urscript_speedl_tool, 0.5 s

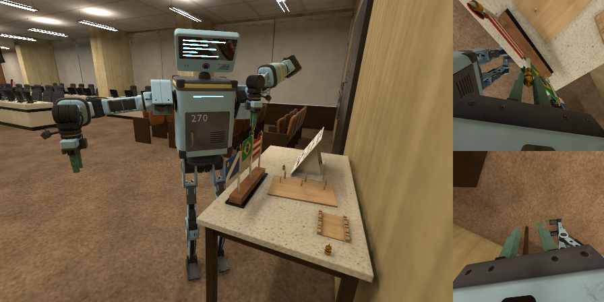R -579 329 780, 0 100 0, -36 0 93, 38. L 142 205 1094, 0 100 0, 22 0 -98, 20. Base. Camera 568, 1 31 95, 100 -2 0

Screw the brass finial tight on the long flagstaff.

speedl(in_tool([0.000, 0.000, 0.000, 0.00, 0.00, 0.00]), a=5) # right
rq_move(167) # right
speedl(in_tool([0.000, 0.000, 0.000, -0.01, 0.01, 1.93]), a=5) # left
rq_move(215) # left
set_base([0.000, 0.000, 0.000])
